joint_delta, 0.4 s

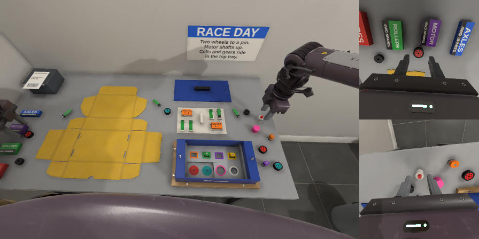R joints 97 37 -124 70 -63 15 30, 576 -309 58, 0 0 -100, -100 -8 0, 38. L joints 92 74 -123 47 -67 21 -19, 379 694 57, -1 0 -100, 100 9 -1, 46. Torso joints 722. Base. Head 7 57. Camera 129 9 640, 54 7 -84, 12 -99 0

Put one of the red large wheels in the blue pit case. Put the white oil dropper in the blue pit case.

R502503501506499497502500 L500502500500501500499500 B500500500
